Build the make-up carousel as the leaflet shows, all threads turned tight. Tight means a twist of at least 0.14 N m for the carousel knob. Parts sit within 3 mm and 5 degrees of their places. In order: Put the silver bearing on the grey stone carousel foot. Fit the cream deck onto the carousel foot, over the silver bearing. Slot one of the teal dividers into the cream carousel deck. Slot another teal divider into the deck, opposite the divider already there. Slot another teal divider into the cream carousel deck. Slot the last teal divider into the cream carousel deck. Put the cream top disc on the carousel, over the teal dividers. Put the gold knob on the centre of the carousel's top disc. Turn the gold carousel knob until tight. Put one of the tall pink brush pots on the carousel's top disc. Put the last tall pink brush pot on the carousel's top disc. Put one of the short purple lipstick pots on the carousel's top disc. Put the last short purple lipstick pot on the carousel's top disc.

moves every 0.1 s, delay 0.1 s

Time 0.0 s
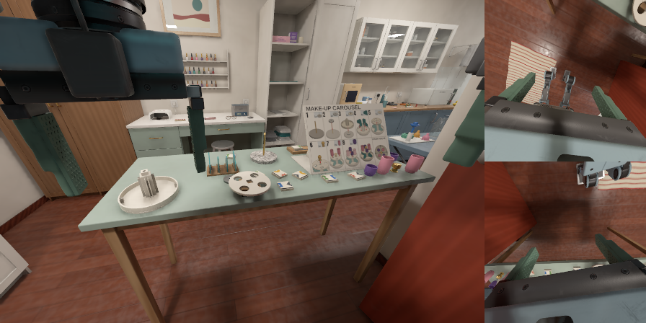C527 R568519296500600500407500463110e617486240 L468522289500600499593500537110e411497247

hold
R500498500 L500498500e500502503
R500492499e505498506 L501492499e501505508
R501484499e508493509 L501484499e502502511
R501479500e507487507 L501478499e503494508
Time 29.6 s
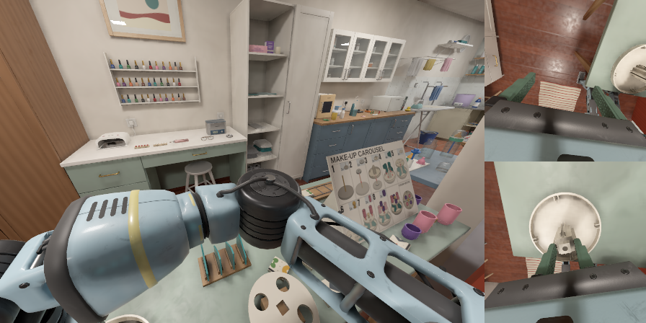C527 R434597270499600500573500568032e505543301 L377578238500600501593500536110e363547166

hold
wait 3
R500500500500500500510
R500500500500500500505
hold
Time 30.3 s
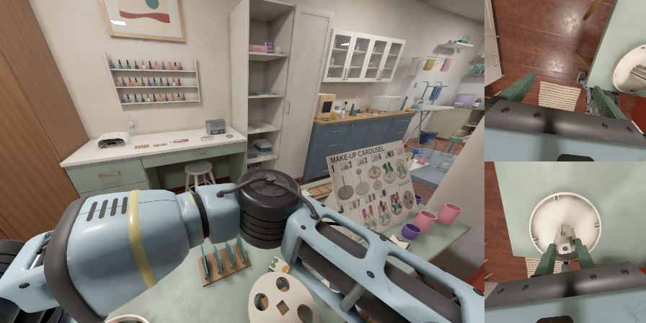C527 R434597270499600500573500568041e505543301 L377578238500600501593500536110e363547166

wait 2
R500499500
R500498500
R500498500
hold
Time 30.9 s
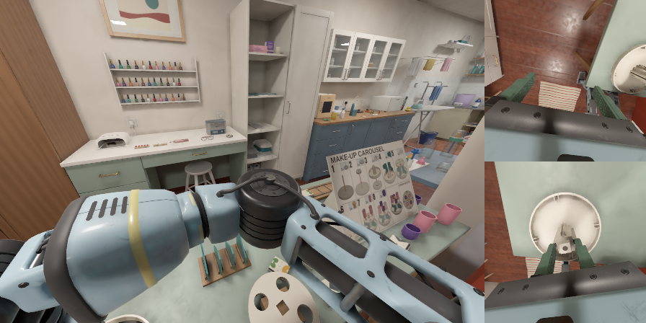C527 R434597270499600500573500568037e505543301 L377578238500600501593500536110e363547166

R500500500500500500464
hold
hold
hold
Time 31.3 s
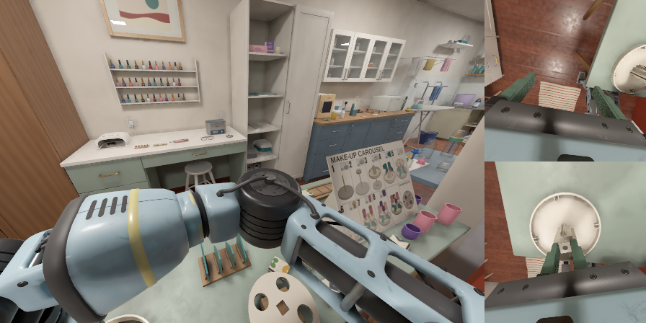C527 R434596270499600500573500568020e505543301 L377578238500600501593500536110e363547166

hold
hold
R500494500
R501487501
R501475502
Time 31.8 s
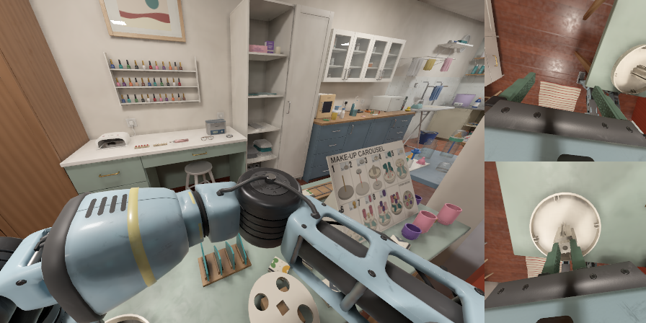C527 R434595270500600500573500568020e505542301 L377579238500600501593500536110e363547166

R503465504500501500500
R507460511500502500500
R512461518500502500500
R518467526500503500500
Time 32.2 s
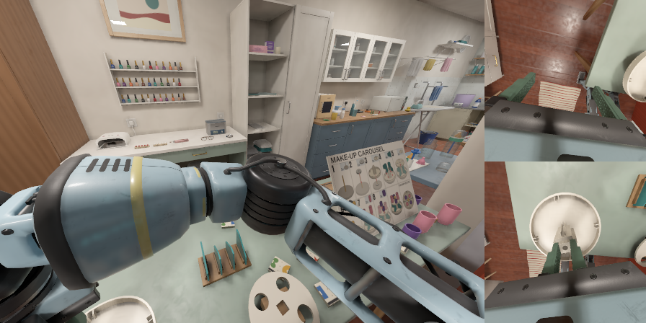C527 R437580273500600500574500567020e507536302 L377579238500600501593500536110e363547166

R523474533500505500500
R528482540500506500500
R532488546500507500500e537494520
R534490549500507500500e542493519
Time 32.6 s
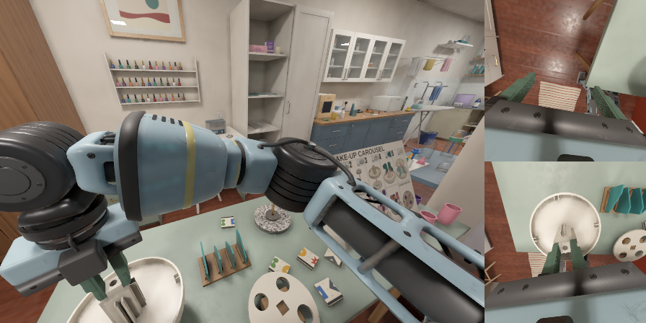C527 R447571289500600500579500561020e518532308 L377579238500600501593499536110e363547166

R534491549500507500500e541495516
R534491549500507500500e539494513
R534491549500507500500e539486508
R534490549500507500500e536488506
